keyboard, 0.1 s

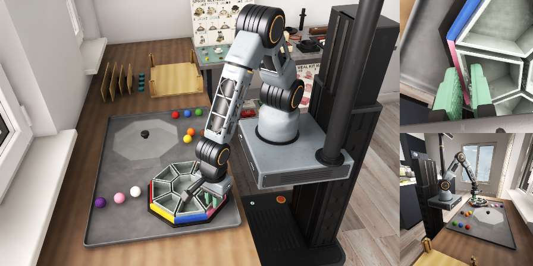R 9 710 620, 0 100 0, -79 0 61, 14. Base. Camera 753, -3 59 80, 100 5 0

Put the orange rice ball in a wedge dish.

> r13 w4
